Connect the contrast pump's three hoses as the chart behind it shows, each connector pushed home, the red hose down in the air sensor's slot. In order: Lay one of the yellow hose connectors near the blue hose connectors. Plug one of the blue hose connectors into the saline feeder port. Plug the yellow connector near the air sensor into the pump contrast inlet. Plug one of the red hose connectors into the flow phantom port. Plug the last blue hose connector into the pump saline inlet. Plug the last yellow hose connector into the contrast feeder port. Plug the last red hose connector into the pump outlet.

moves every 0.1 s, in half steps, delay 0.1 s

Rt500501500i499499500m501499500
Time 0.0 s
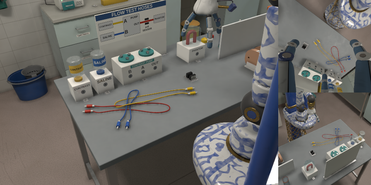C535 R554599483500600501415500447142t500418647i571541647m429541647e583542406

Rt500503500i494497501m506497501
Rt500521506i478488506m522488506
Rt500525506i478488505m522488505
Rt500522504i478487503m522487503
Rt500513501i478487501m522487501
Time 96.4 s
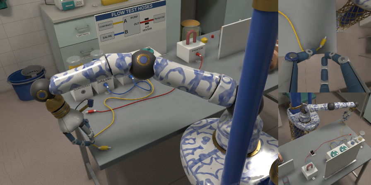C535 R442665416542591499498500400018t500466646i507504647m493504647e494600432

R510506502500500498500
R522514503500500494500
R534524503500502490500
R538532503500502488500
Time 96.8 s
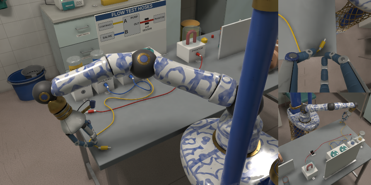C535 R446668416546589499497500400018t500466646i507504647m493504647e495600434

R528538503498502492500
R514538502
R504532502500500498500
R502522500
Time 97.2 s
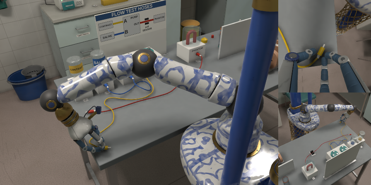C535 R450676416549587498497500400018t500466646i507504647m493504647e495603437

hold
R500502500
R500500500
hold
hold
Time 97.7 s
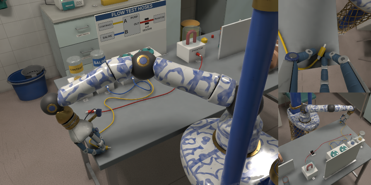C535 R450677416550587499497500400018t500466646i507504647m493504646e495603437

R500504500
R500506500
hold
Rm498501502
Rm497502503
Rm495503503
Rt500503500i497499500m501499501
R502504500t500505500i495498499m502499500
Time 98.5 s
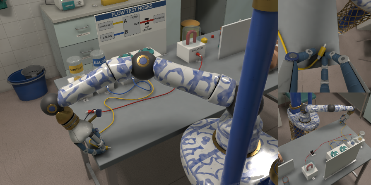C535 R450677416550587499497500400017t500466646i508504647m495503646e495604437

R502506500t500505500i495498499
R502506500t500505500
R502508500t500505500
R502510500t500505500
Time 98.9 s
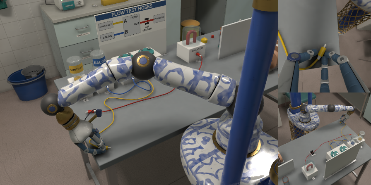C535 R450678416550587499497500400012t500471646i508503648m496502646e495604437

Rt500505500
Rt500505500
Rt500505500
Rt500501500m500499500
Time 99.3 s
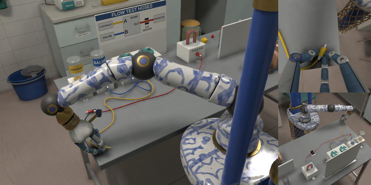C535 R450678417550587500497501400011t500474647i508503648m496503646e495604436

Rt500513495i480490487m515491490
Rt500525487i467482472m528484475
Rt500533480i460479458m535480461
R500506498t500531481i461480459m535481462
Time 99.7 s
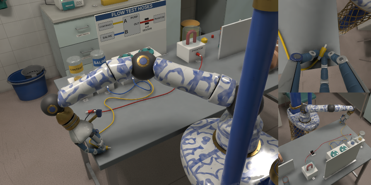C535 R450678417550587500497501400006t500477645i507501647m497501645e495604436

R502490498t500530483m534481464
R504470500498502500500i461481460
R510448510498508500500t500527485i463482463m532482467
R515442522500518500500t500522490i468485473m527485476e525466533
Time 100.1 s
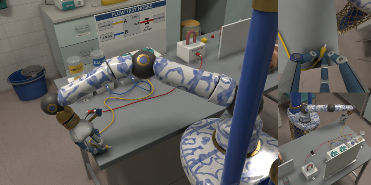C535 R450674416550587498496500400005t500478645i506501647m497501645e497600438

R525452539500536500500t500521490i470485474m526485477
R534466557500554500500t500522489i468484472m527484475
R546470573498568500500t500523489
R554468581498578500500
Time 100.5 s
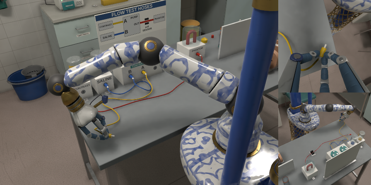C535 R456665425546587484466500406006t500477645i507501647m497501645e508591452

R556466586498582498500t500526486i465483467m530483470
R558466588498584498500t500529484i462481462m533481466
R562472586500582500500t500530482i461481459m534481463
R566478582500582500500t500527485i464482465m532482468e621446539
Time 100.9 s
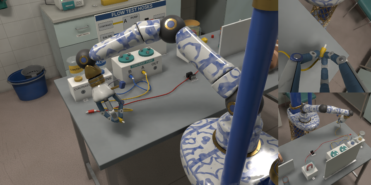C535 R468658442529587460420500441005t500478645i506501647m497502645e530578466

R570488578498582500500t500522489i469485473m527485476
R572496576498584498500i468484472m527484475
R574498572500582498500
R576500570500582500500t500521490i469485474m526485477
